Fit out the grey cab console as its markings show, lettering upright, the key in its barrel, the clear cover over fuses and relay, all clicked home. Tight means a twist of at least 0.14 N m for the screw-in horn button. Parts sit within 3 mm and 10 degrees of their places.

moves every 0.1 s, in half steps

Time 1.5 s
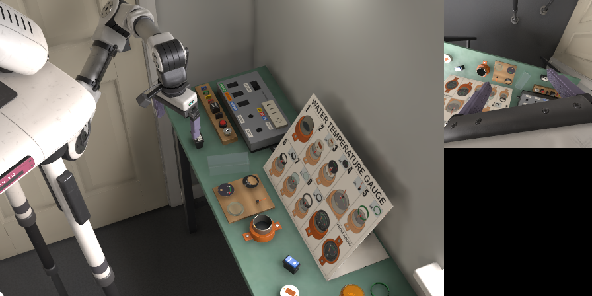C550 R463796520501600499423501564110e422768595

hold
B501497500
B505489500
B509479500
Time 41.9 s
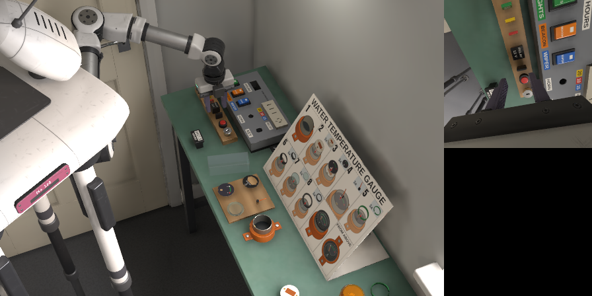C550 R485861600501600501594499534043e395779602

R437504418497502501500e445520498
R445508430e456520498
R456514442e470506495
R469520458
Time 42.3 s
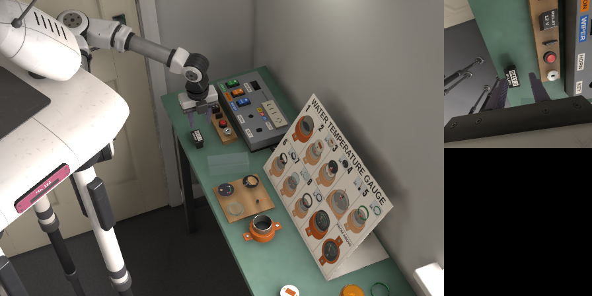C550 R472863583501600501594499533043e385781601

R481524476499502502500
R491518490
hold
hold
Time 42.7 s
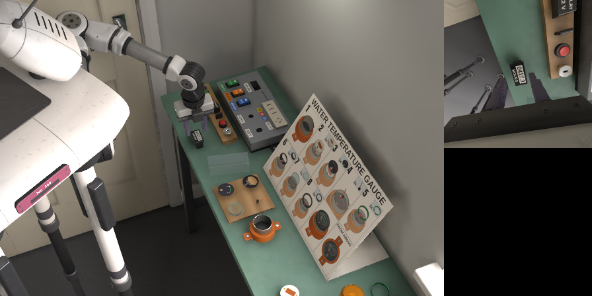C550 R469866579500600501595500533043e385782601

hold
R504516500
R506530500
R504534500
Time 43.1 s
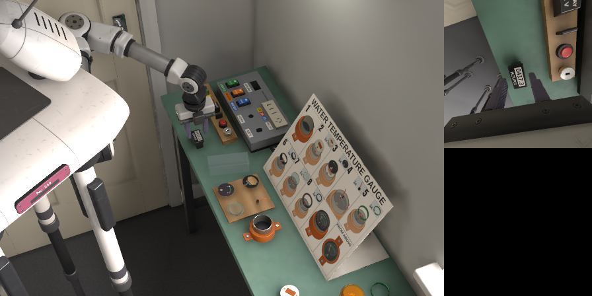C550 R470869579500600501595500533043e386784602

R502528501
R500516500
hold
hold
R500500500500500500460
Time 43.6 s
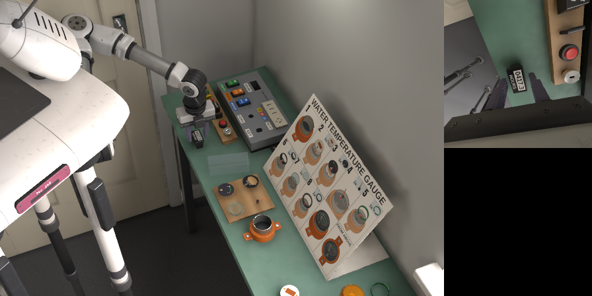C550 R470873579500600500595500533043e387786603

R500500500498500499460
R500500500498500499460
hold
hold
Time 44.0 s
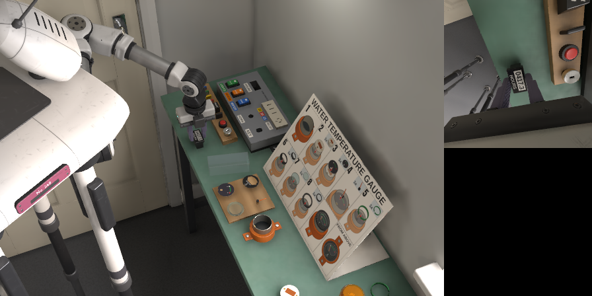C550 R470873579500600500595500533029e387786603

R500500500500500500470
hold
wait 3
R501476503
R506454507
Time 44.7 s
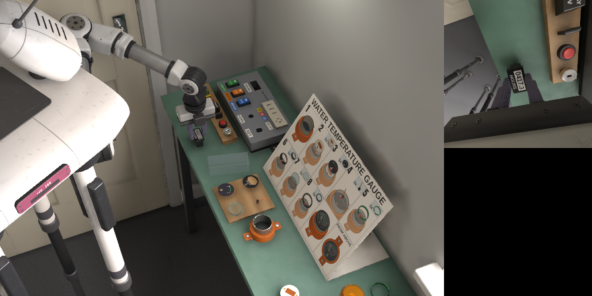C550 R470870580500600500595500533029e386785603

R519438522
R536438540
R553450559502498501500
R565464570
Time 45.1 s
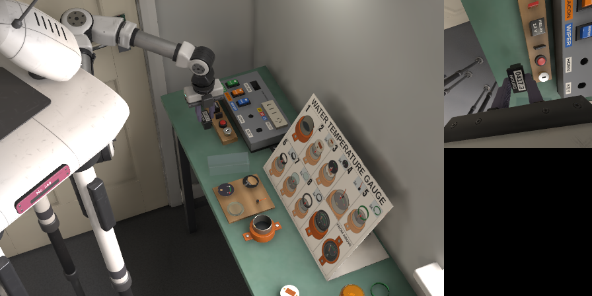C550 R478858589500600500594500533029e389780602

R571474577501498498500
R573478579
R572482581
R572486581
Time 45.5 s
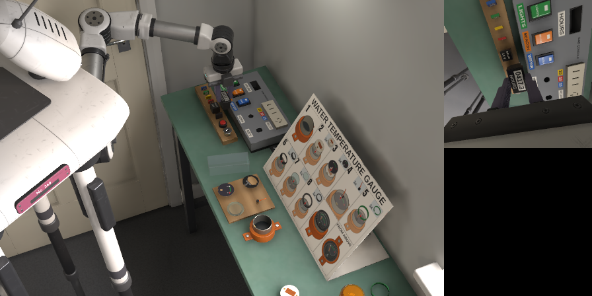C550 R493854605500600499594500534029e402782604

R572492581503498499500
R572498581
R571504578
R568510575
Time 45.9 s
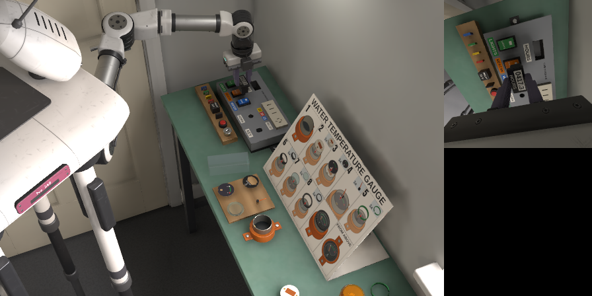C550 R508854622500600500594500535029e417786604

R560514568
R550518555501498498500
R533524538
R519526522
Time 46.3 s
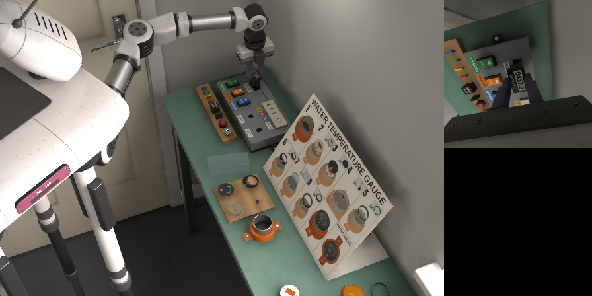C550 R517858632501600500593499536029e430792602

R509518510
hold
hold
hold
R499502502
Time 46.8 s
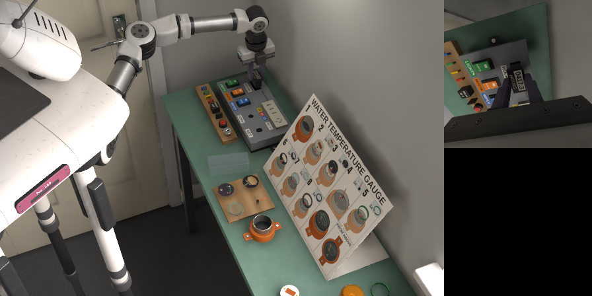C550 R517859632501600500593499536029e432793602

R497506501
R498510499
R498512499
R500512500
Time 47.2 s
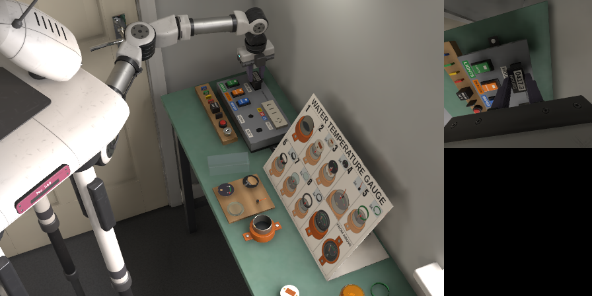C550 R517861633501600500593499536029e431794602

R500512500
R500510500
R500512500
R500514500
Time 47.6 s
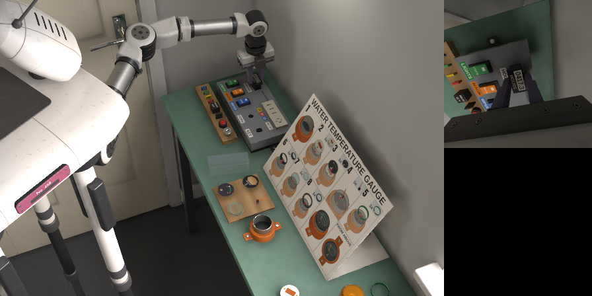C550 R517864632501600500593499536029e432795602

R500512500
R500512500
R500512500
R500510500
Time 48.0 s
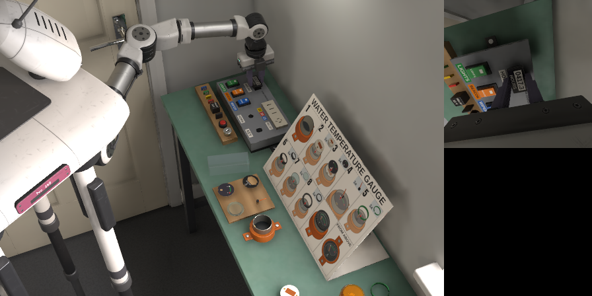C550 R517866632501600500593499536029e432797603

R500510500
R500508500
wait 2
R500500500
hold
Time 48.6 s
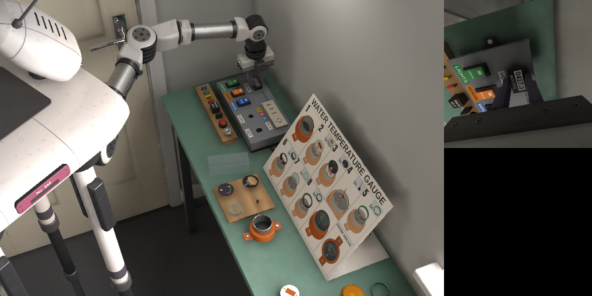C550 R517868632501600500593499536029e432797603

R500504500
R500510500
R500514500
R500518500
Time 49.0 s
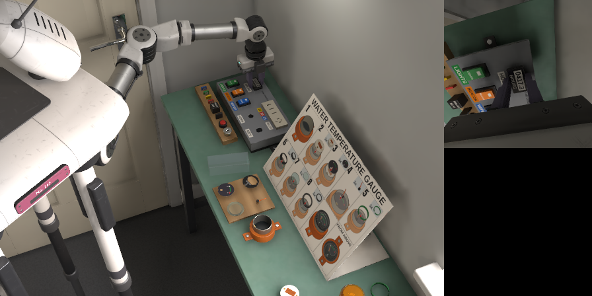C550 R517868632501600500593499536029e432798603

R500524500
R500532500
R500534500
hold
R500534500499500502500
hold
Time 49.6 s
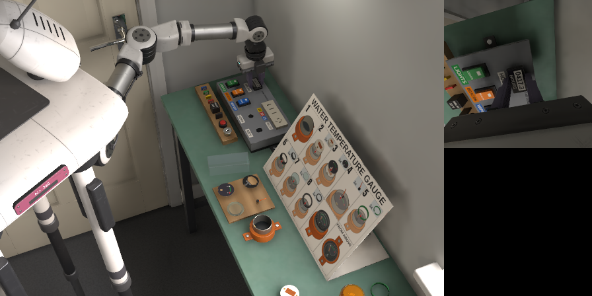C550 R517868632501600501593499536029e432798603

hold
R500538500
R500542500
R500544500
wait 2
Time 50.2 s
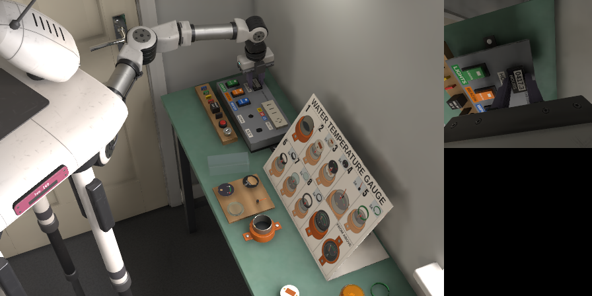C550 R517869632501600501593499536029e432798603

R499522502
R499506502499500502510
R500502500
R500500500500500500500
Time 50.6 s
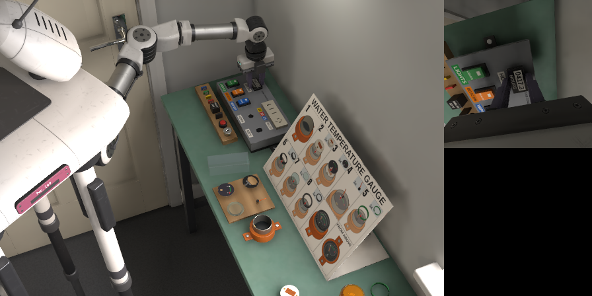C550 R517869632501600500593499536038e432798603

hold
hold
hold
R496482500502512501500
R485466499504524501500
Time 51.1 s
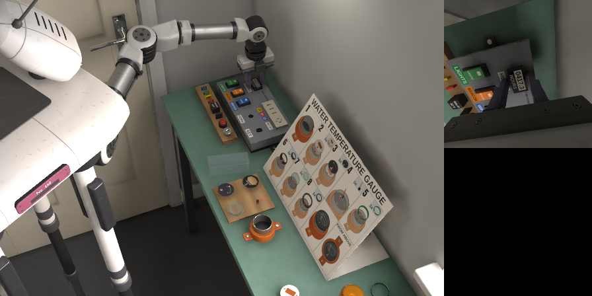C550 R517868632500600501594499533039e431797603

R467464496506542502500
R452478492508554501474
R442490491508562501500
R440496490509562499500
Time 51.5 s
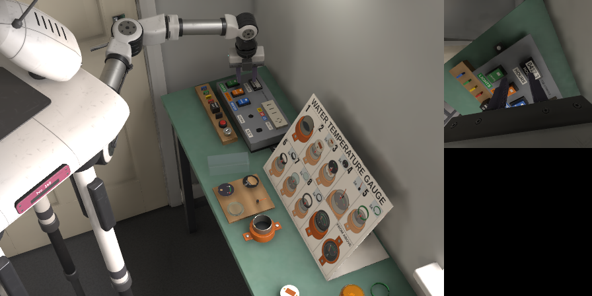C550 R508862631501600506600499498039e420792605

R440500490509562499500e422494509
R442502491510562497500
R442502489510562497500
R442502489508562497500
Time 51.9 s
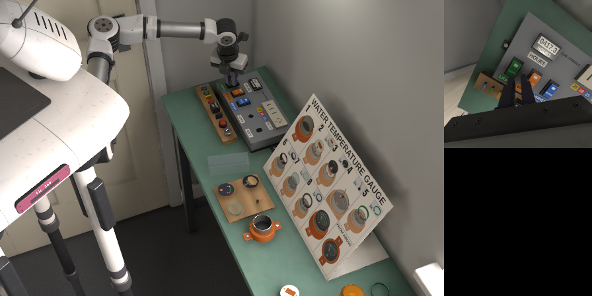C550 R496862629507599512589500454013e403790606

R443502487506562496500
R443504487507562494500
R445508487507560492500
R449514487505558493500
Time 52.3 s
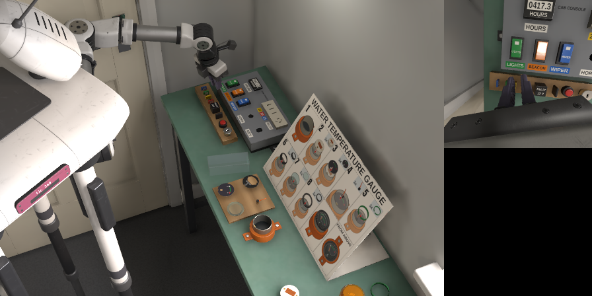C550 R484863626516598513560500420013e386791604

R463520490502550494500
R479524494502538494500
R491516496501522496500
hold
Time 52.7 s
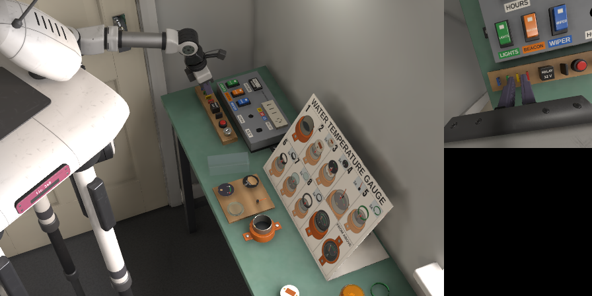C550 R478867625523597509536501407013e377796602

R500500500
hold
hold
hold
R497518501
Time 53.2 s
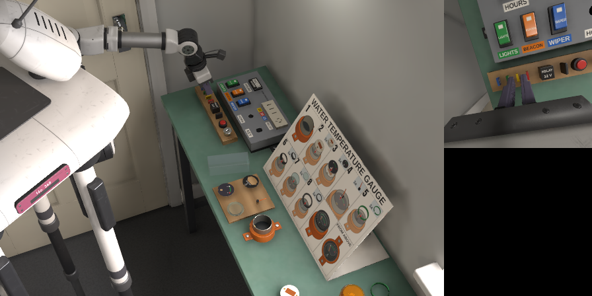C550 R478867625523597509535500406013e377796602

R495534502
R495538502
R497528501
R498516499
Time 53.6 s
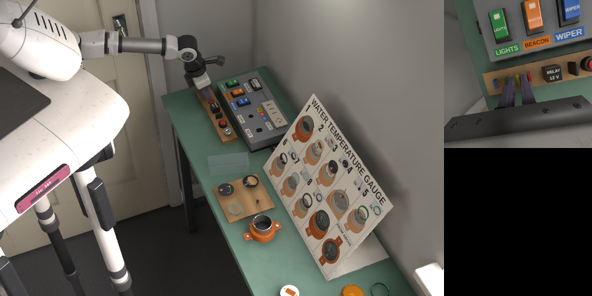C550 R477874625523597509535500406013e376799602

hold
R500500500
R500500500500498500487
hold
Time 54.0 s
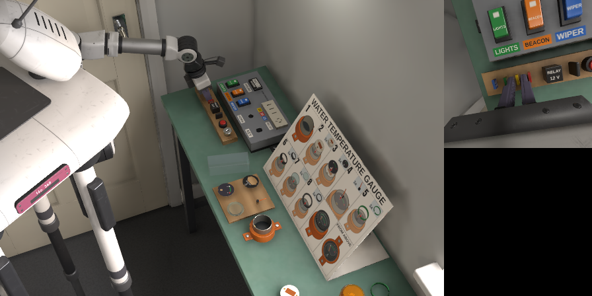C550 R477874625523597509536500407013e376799602

R500500500
hold
hold
hold
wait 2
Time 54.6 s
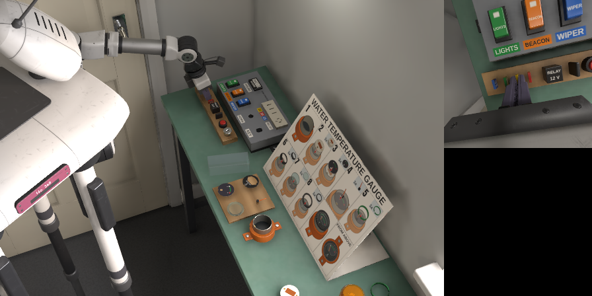C550 R477874625523597509536500407004e376799602

R504476500
R512452496
R535438488
R558442477
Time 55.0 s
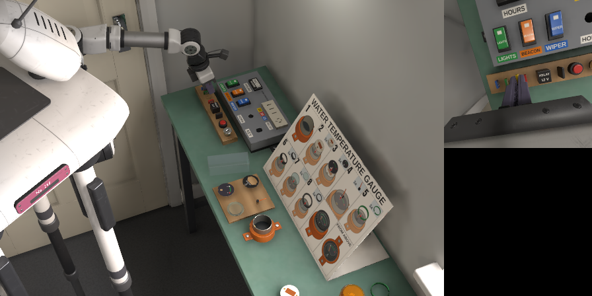C550 R480866624523597509536500407004e379795603

R580452469
R595464464
R602476462
R602488462
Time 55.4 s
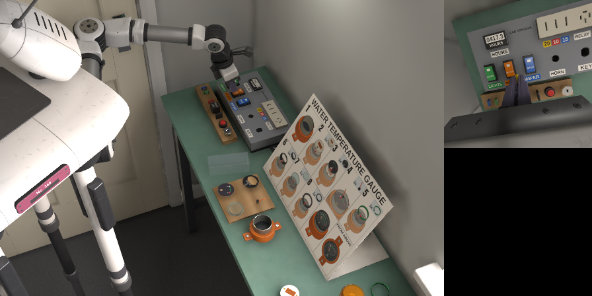C550 R502857616523597509536500407004e396791605

R602496462
R598498462
R588502467
R572510474
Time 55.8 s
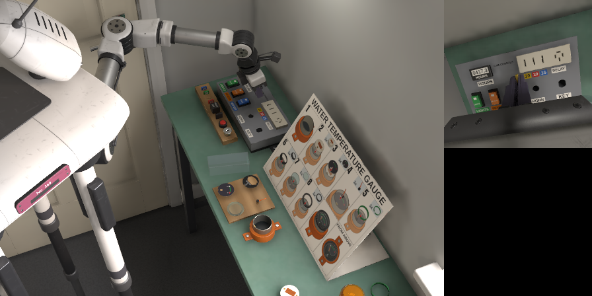C550 R521857609523597509536500407004e416791605

R550520483
R530524490
R512516496
R503506499
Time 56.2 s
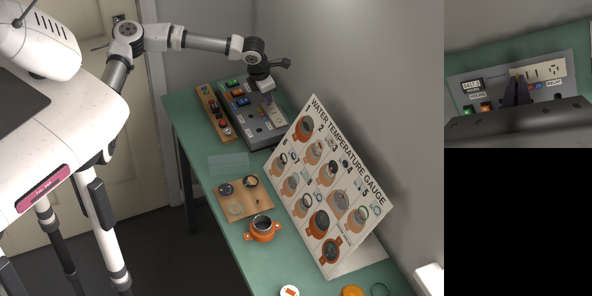C550 R527861607523597509536500407004e423794604

hold
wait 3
R500504500
R502506501499500502500
R502508501
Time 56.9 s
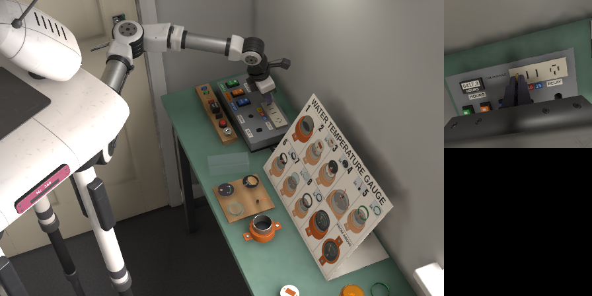C550 R527862607523597509536500407004e423794604

R500510500
R500510500
R500508500
R500508500
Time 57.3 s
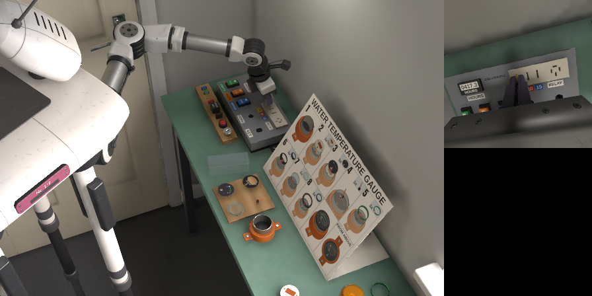C550 R527863607523597509536500407004e424795604

hold
hold
R500512500
R500518500
R500524500
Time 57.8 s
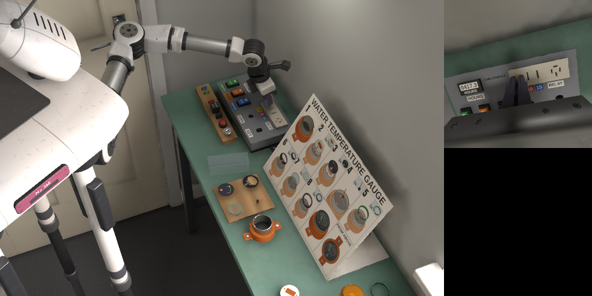C550 R527864607523597509536500407004e424795604

R500528500
R500530500
hold
hold
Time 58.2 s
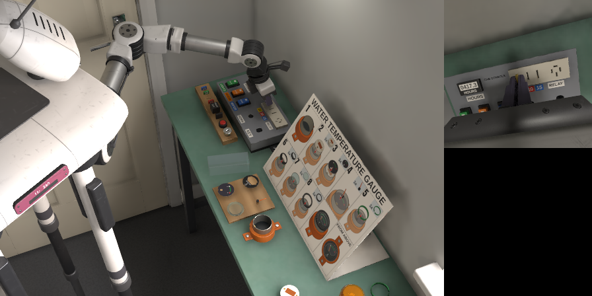C550 R527865607524597510536500407004e424795605

R500532500
R500528500
R500530500
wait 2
R500516500
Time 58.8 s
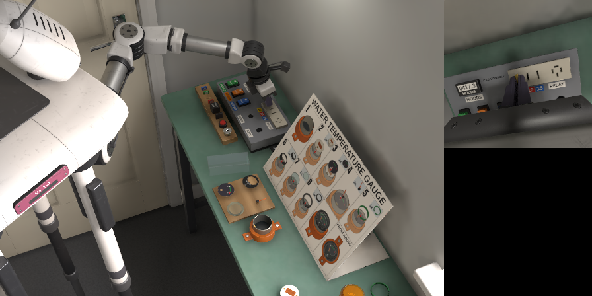C550 R527865607523597510536500407004e424796605

R500504500499500502510
R500502500499500502509
hold
hold
hold
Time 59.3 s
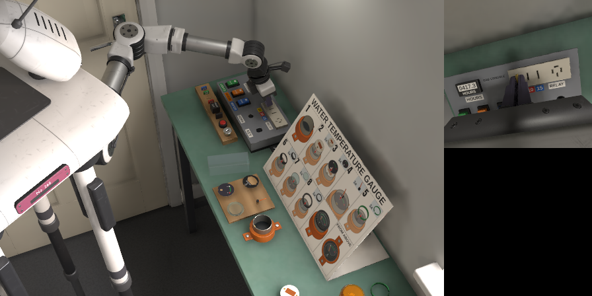C550 R527865607523597509536500407004e424796604

hold
hold
hold
hold
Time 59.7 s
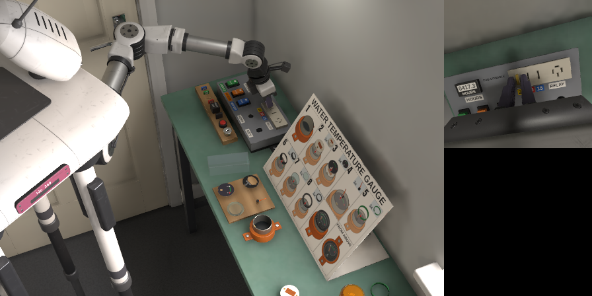C550 R527865607523597509536500407013e424796604

hold
R495478502499492502500
R485462505499480504500
R462466511498460506500
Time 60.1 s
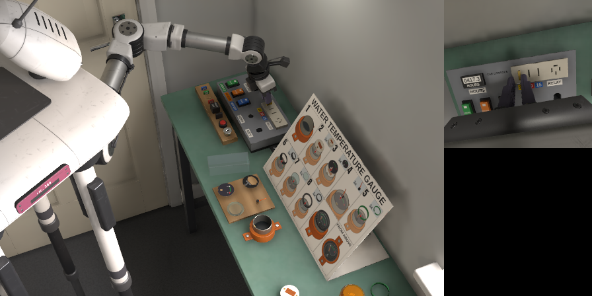C550 R525860607520597511545500411013e423793604

R439482520495444507514
R427496523493436508500
R425504523493436508500
R426510519493436508500
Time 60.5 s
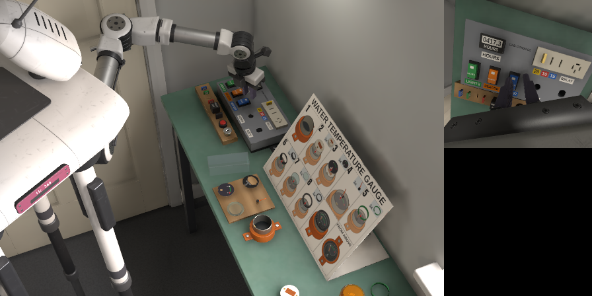C550 R510859612510599513580500440026e415788605

R428508520491436507500e456494503
R426508519492436505500e454502504
R428508522490436503500e450500502
R428508520490436503500
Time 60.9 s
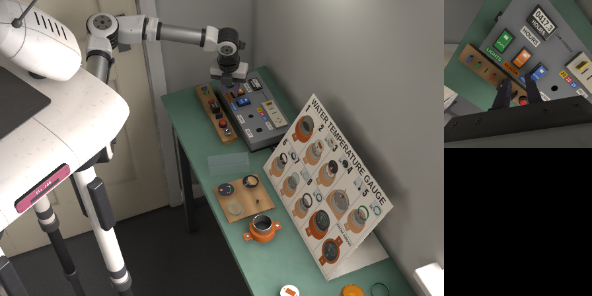C550 R495861616502600508598499482027e406787605

R431510519490438503500
R434514516491440501500
R440520516492444499500
R457524511492454499500
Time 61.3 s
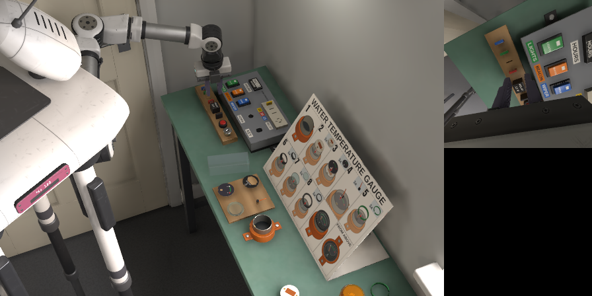C550 R481864620500600502597499524027e395787604

R476526506494466500500
R490516503498480499500
hold
R500500500500500500500
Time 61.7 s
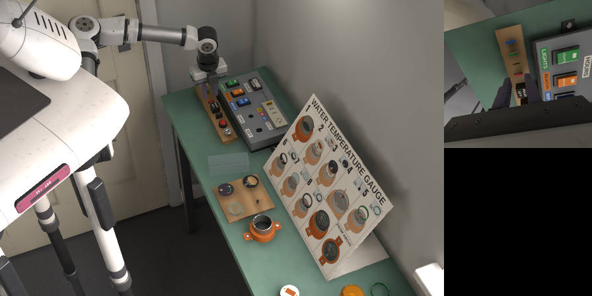C550 R479867620500600501593499536027e392788604

hold
R500504500
R500518500
R503532499
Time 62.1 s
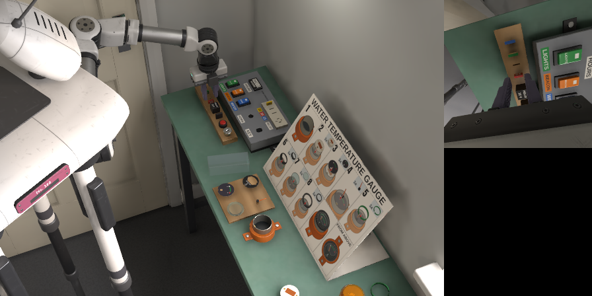C550 R479870620500600500594500535027e392789605

R503534497
R503528499
R500516500
hold
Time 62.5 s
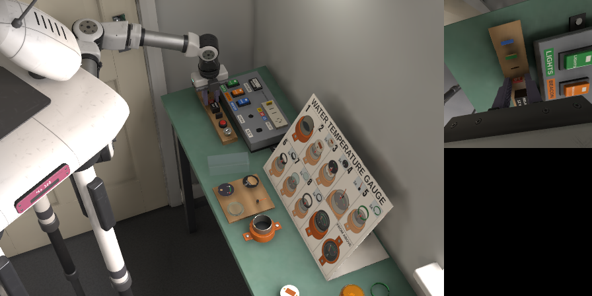C550 R480874620500600500594500535027e393792605

hold
R500500500500502500473
hold
R500500500500500500500
hold
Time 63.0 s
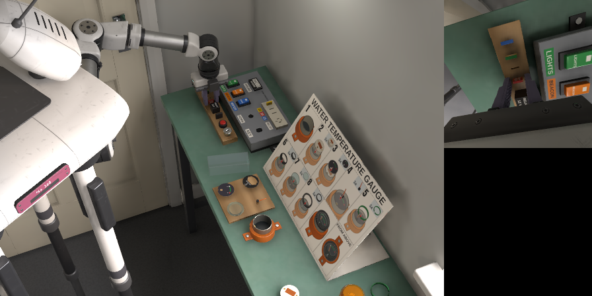C550 R480875620500600500594500535021e393792605

hold
hold
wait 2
R504478500
R512454496
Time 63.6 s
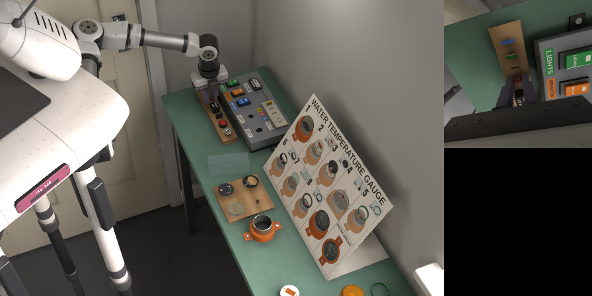C550 R480873620500600500594500535018e393791605

R537442486
R562446477
R584456470
R594466467
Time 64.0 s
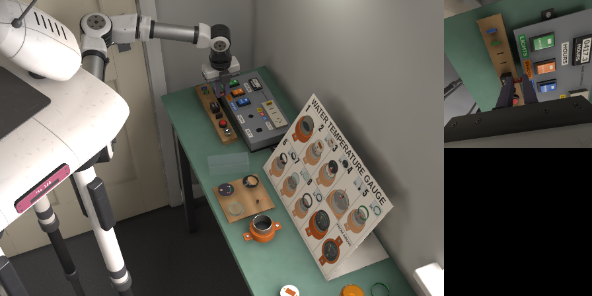C550 R492862616500600500594500535018e403786605

R600476463
R602482464
R602488464
R596492466500498500500
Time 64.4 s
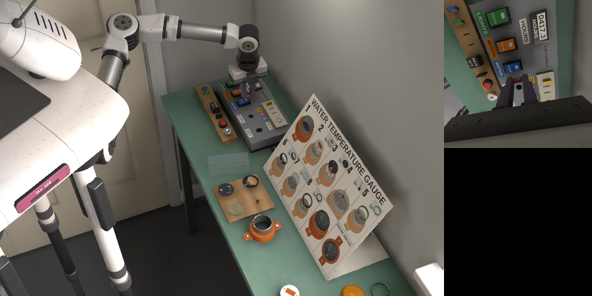C550 R513858608500600500594500535018e423786603

R585500468
R570508473
R547520484
R527526491
